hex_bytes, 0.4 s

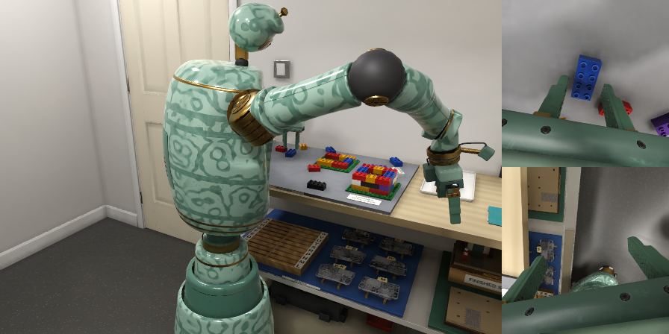R 473 407 831, 26 97 4, -19 9 -98, 110. L 179 513 1667, 1 100 -1, -91 1 41, 45. Base. Camera 571, 0 35 94, 100 1 0

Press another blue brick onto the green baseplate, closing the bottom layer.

8008008008008008000007F87FC8F2800800800965800800800
